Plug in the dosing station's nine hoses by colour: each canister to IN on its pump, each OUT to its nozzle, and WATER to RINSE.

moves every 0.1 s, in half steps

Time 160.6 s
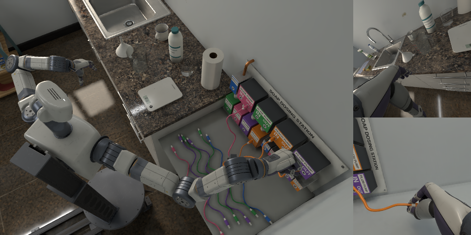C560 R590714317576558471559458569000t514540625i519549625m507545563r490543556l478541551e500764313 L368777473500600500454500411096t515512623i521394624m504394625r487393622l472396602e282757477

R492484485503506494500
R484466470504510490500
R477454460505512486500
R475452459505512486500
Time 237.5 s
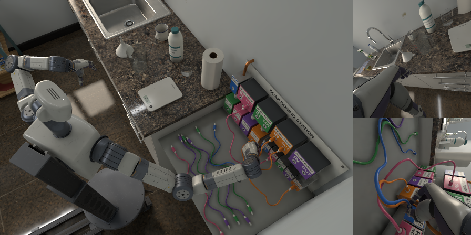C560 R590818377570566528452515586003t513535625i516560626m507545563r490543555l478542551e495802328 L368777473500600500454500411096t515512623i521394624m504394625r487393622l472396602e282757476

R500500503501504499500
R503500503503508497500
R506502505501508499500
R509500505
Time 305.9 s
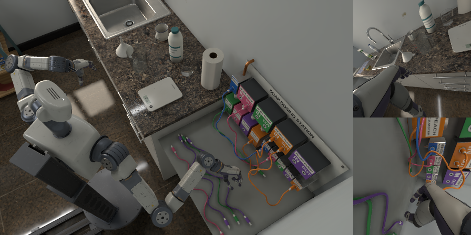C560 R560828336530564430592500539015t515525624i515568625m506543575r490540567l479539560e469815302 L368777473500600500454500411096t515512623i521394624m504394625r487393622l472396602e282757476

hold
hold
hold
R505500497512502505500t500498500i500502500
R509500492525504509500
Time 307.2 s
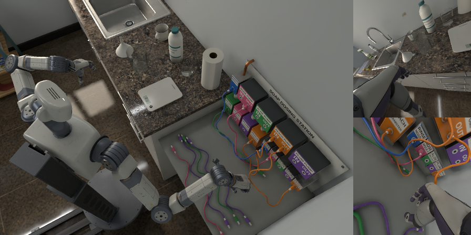C560 R565830332510596473595499531018t515523624i515570625m506543575r490540567l479539560e470818307 L368777473500600500454500411096t515512623i521394624m504394625r487393622l472396602e282757476

R518502486538506512500
R522506490538506512500
R532508497538504512500
R543508503539502513500
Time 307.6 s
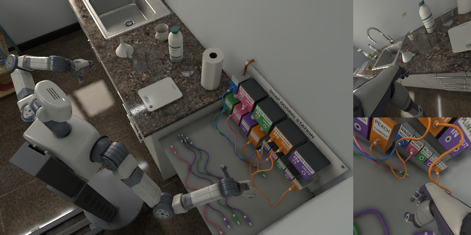C560 R569831331501600500596499527018t515523624i515570625m506543575r490540567l479539560e474818311 L368777473500600500454500411096t515512623i521394624m504394625r487393622l472396602e282757476

R559510515539502513500
R572514524538502512500
R581516538530500508500
R579514549522500506500
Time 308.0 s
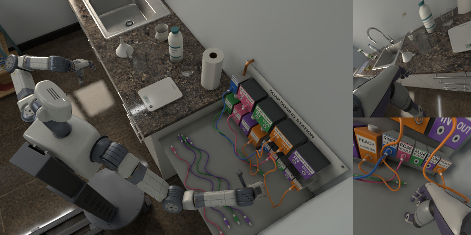C560 R581833335493597523596501527018t515523624i515570625m506543575r490540567l479539560e486810318 L368777473500600500454500411096t515512623i521394624m504394625r487393622l472396602e282757476

R576510562514500502500
R568508568508502500500
R552506568503502500500
R535504560
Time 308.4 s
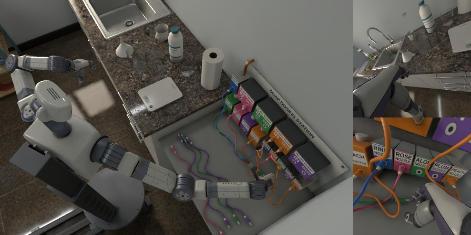C560 R596835350491594533596500526018t515523624i515570625m506543575r490540567l479539560e497799328 L368777473500600500454500411096t515512623i521394624m504394625r487393622l472396602e282757476

R516502539
R507502517
hold
hold
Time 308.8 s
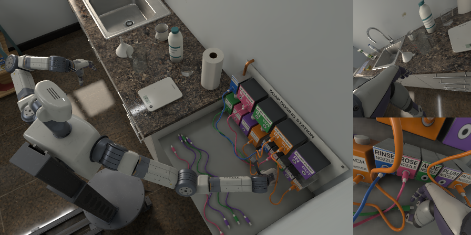C560 R599836354491594533597500526018t515523624i515570625m506543575r490540567l479539560e499797332 L368777473500600500454500411096t515512623i521394624m504394625r487393622l472396602e282757476

hold
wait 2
R499510504
R499518510
R498524511
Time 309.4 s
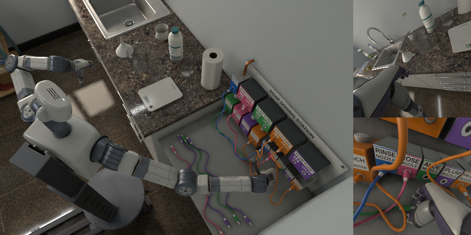C560 R599838355491594533597500526018t515523624i515570625m506543575r490540567l479539560e499798332 L368777473500600500454500411096t515512623i521394624m504394625r487393622l472396602e282757476

R498520509503500500500
R497516506
R499510501
R500506500
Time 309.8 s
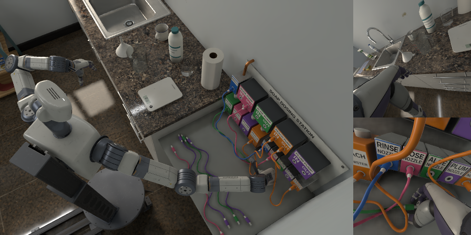C560 R598841357491594534596500526019t515523624i515570625m506543575r490540567l479539560e498799333 L368777473500600500454500411096t515512623i521394624m504394625r487393622l472396602e282757476

R500502500
hold
hold
Rt500501500
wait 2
R500502500497500500500t500505500i500495500
R501502499
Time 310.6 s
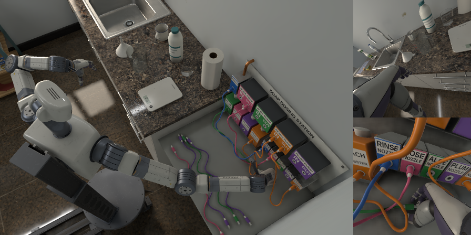C560 R598841357491594533596500526017t515524624i515569625m506543575r490540567l479539560e498799333 L368777473500600500454500411096t515512623i521394624m504394625r487393622l472396602e282757476

Ri500495500
Rt500504500i500495500
R500502500t500504500i500495500
Rt500504500i500495500
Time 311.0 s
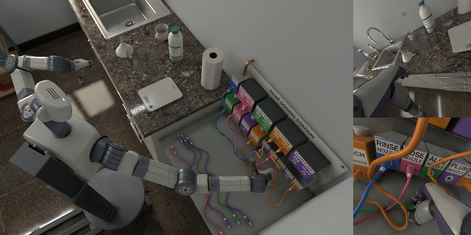C560 R598841356491594533596500526010t515528624i515564626m506543574r490540567l479539560e498799333 L368777473500600500454500411096t515512623i521394624m504394625r487393622l472396602e282757476

Rt500505500i501494500
Rt500505500i501494500
Rt500502499i500497499
R499502499t500509497i501491497m500500499r500500498l500500499
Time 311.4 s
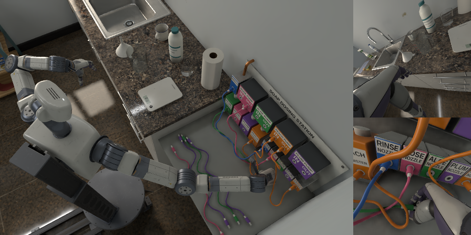C560 R598841356491594533596500526006t515530625i516559626m506543574r490540567l479539560e498799333 L368777473500600500454500411096t515512623i521394624m504394625r487393622l472396602e282757476

R492498485500498500500t501515496i502486495m500500497r500500497l500500497
R484494470t501518495i503483494
R471492455500496500500t501513497i502488496m500500497r500500497
R457494449500496500500t500508498i501492498m500500497r500500497l501501498
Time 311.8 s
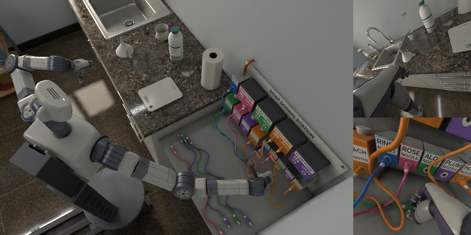C560 R595840351490594532596500528004t516532625i516558626m506543572r490540563l479539557e495802328 L368777473500600500454500411096t515512623i521394624m504394625r487393622l472396602e282757476

R446496452m500500497r500500497l501501498
R440498459t500510497i501491497m500500497r500500497l500501498
R433500470500502500500t500511497i502489496m500500497r500500497l500500498
R429500480500504500500t500512497i502488496m500500497l500500498
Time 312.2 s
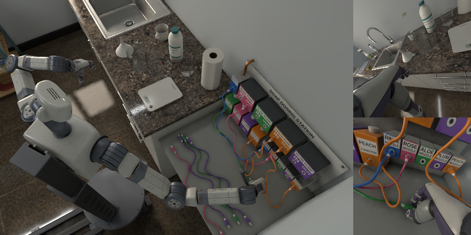C560 R583840343491594532596499528003t516532625i516558626m506544568r490540560l479540554e485812320 L368777473500600500454500411096t515512623i521394624m504394625r487393622l472396602e282757476

R427504491500508503500t500514496i502486495m500500497r500501498l500501498
R432506501500510503500t501515495i503485494m500500497r500501498l500501498
R445508507501510501500t501516495m500500497
R461506508500508500500m500501498r499501499
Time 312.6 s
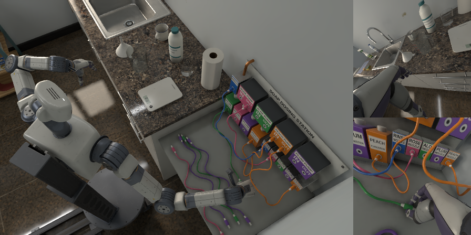C560 R569841342493594533598500522003t516533625i517557626m506544565r491541557l478541552e473823317 L368777473500600500454500411096t515512623i521394624m504394625r487393622l472396602e282757476

R479504505m500501498r499501499l500501499
Rt501513496i501487495
Rt500509497i500491497r500501499
Rt500507498i500493498m500500501r500502500l500499500
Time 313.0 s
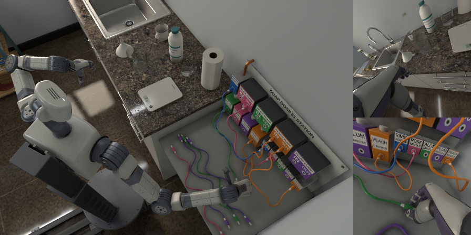C560 R567841343494594533598500520004t516532625i516557626m506545563r490541556l478542551e470825317 L368777473500600500454500411096t515512623i521394624m504394625r487393622l472396602e282757476

Rr500501501l501499501
Ri501492498m500500502
hold
Rt500508498i501491497
